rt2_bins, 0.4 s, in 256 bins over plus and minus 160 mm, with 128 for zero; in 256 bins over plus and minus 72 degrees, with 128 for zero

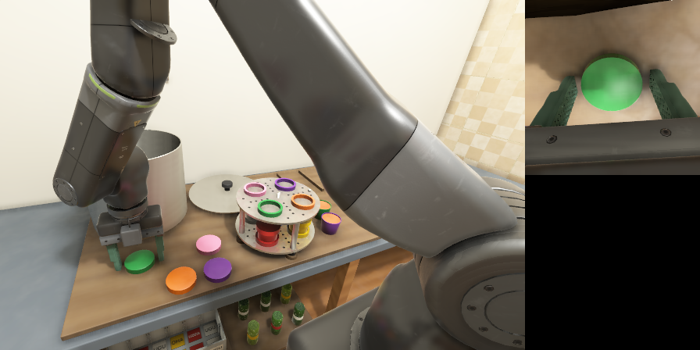R 478 302 25, 0 0 -100, -9 -100 0, 74. Base. Camera 9 272 451, 78 -43 -45, -46 -89 7

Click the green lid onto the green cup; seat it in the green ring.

0 128 128 128 128 128 128 151 128 128 128
